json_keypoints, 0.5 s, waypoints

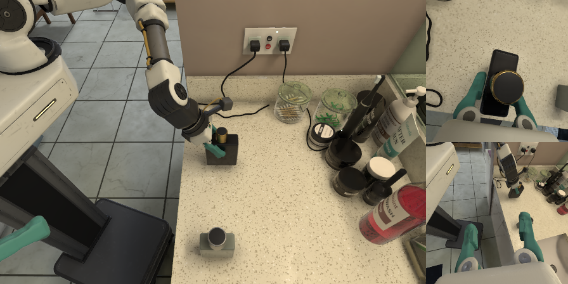R 345 -121 1249, -2 82 -57, 91 25 34, 72. L 471 234 1008, 52 17 -84, 32 -95 0, 36. Camera 594 -120 1529, -22 55 -81, 94 34 -2
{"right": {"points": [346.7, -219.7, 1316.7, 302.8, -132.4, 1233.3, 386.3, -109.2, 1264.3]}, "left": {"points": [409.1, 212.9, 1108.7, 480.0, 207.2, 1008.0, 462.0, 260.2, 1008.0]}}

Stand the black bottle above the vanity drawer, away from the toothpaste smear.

{"right": {"points": [346.9, -219.7, 1316.6, 303.2, -132.3, 1233.1, 386.6, -109.2, 1264.2]}, "left": {"points": [392.4, 225.6, 1106.3, 457.1, 236.9, 1005.3, 450.6, 256.1, 1005.3]}}
